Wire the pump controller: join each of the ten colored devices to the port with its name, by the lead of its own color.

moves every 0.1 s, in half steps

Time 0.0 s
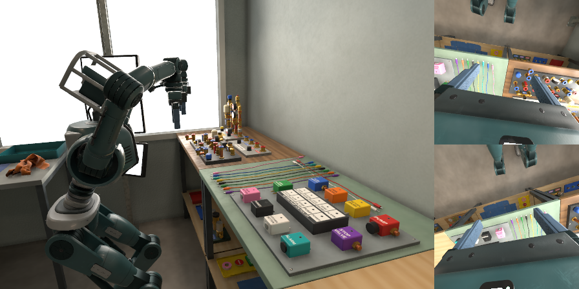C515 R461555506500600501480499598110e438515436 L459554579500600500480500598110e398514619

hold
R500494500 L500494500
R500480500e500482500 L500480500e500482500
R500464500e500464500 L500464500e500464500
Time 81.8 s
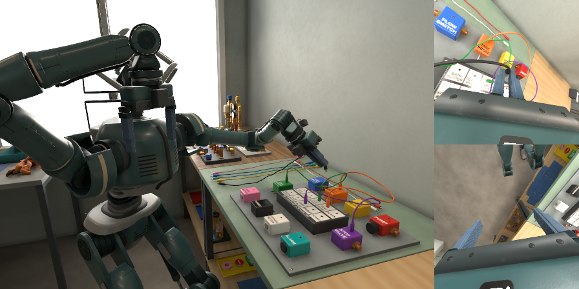C515 R464544395500600500555500583110e399511365 L592586469569571491533457416010e543582539

L453498378550566490500
L455526386548562490500
L462556402540554490500
L477576439530542491500
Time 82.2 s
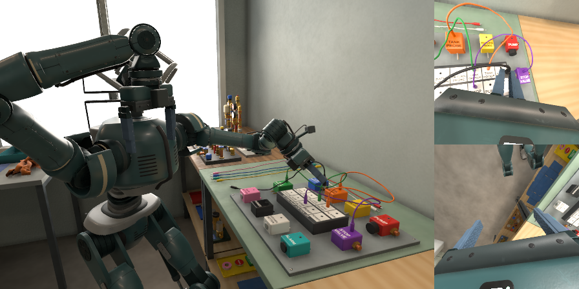C515 R464544395500600500555500583110e399511365 L582592444569571484487491401010e546581522

L491582476518526495500
L498566496508514498500
L500546500
L500524500500500500500
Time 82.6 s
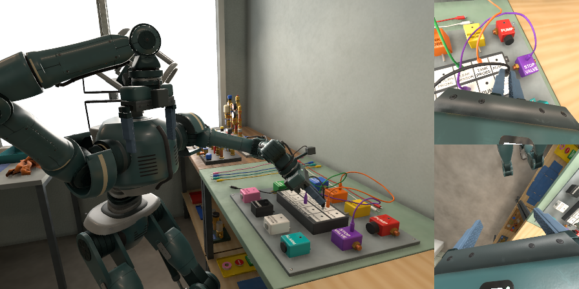C515 R464544395500600500555499583110e399511365 L581606441568571482474500403010e545586523

L500512502
hold
hold
hold
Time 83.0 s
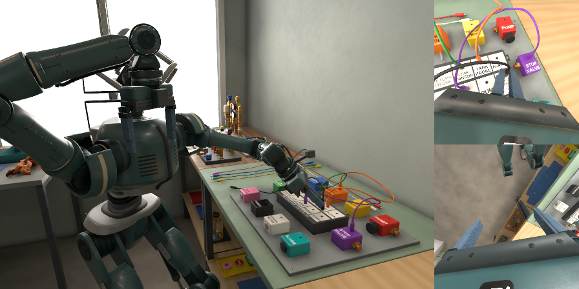C515 R464544395501600500555499583110e399511365 L581608441569571482475500403010e545586523

L502506500
L502514502500500498500
L502518502
L500516502
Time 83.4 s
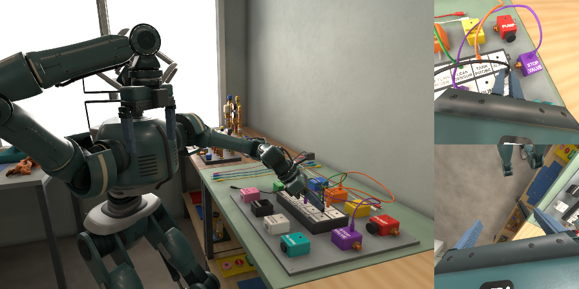C515 R464544395500600500555499583110e399511365 L581610441569570482475500403010e544587524

L500516502
L500516500
L500516500
L500520500
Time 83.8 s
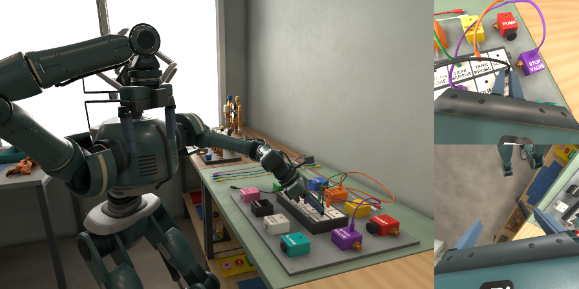C515 R464544395501600500555499583110e399511365 L581613441570569482475500403010e544589524

L502524500
L502528500
L502532500
L500532502
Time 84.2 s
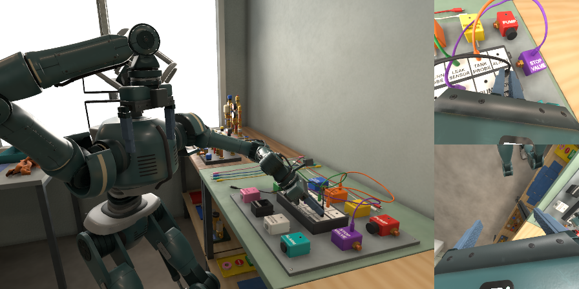C515 R464544395501600500555499583110e399511365 L581614441571568481475500403010e543589525

L500534502
hold
hold
L500514500502500504500
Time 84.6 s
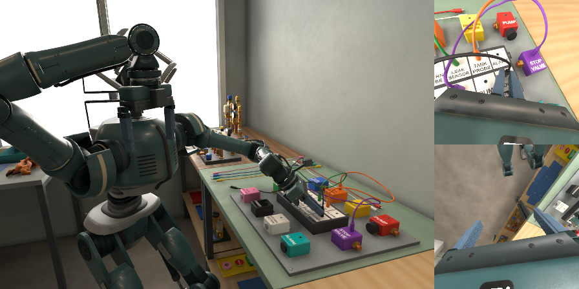C515 R464544395501600500555499583110e399511365 L581615441572567481475500403010e543590525

L500500500500500502500
L500496500500500500500
hold
hold
hold
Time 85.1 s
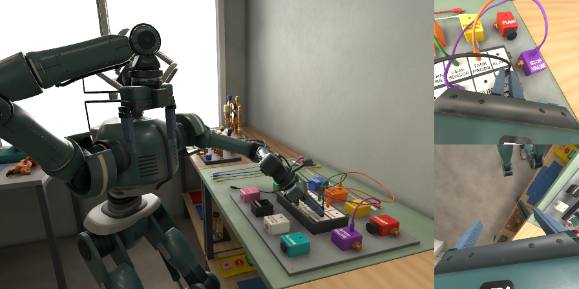C515 R465544395500600500555499583110e399511365 L581615441571568481475500403010e543590525

L500496500498500500510
L500496500498500500509
hold
hold
L498500500
